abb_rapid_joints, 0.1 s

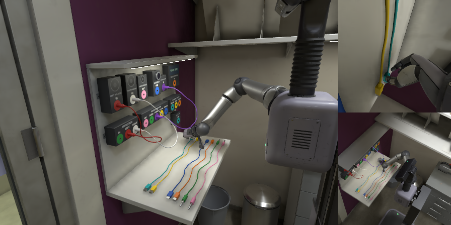R joints 106 54 30 100 17 62 -114, 530 -393 18, 9 -79 -61, 99 11 0, 9, tips 13 25 104, 13 55 105, 6 37 62, -8 34 55. Torso joints 803. Base. Camera 143 675 534, 42 -86 -30, -90 -43 -4
MoveAbsJ [106.1,53.6,30.0,99.8,17.3,62.3,-113.9], vmax, fine, tool0;
g_MoveTo 8.9;
Set_thumb [12.7,24.5,104.4];
Set_index [13.1,55.1,104.9];
Set_middle [5.7,37.0,62.1];
Set_ring [-8.5,34.1,55.2];
Set_torso [802.8];
Set_base [0.0,0.0,0.0];

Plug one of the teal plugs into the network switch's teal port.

MoveAbsJ [104.5,52.7,30.2,98.6,16.8,62.0,-112.6], vmax, fine, tool0;
g_MoveTo 6.1;
Set_thumb [12.7,26.2,103.9];
Set_index [13.0,54.5,104.8];
Set_middle [5.7,37.1,62.1];
Set_ring [-8.5,34.0,54.8];
Set_base [0.1,0.0,0.0];
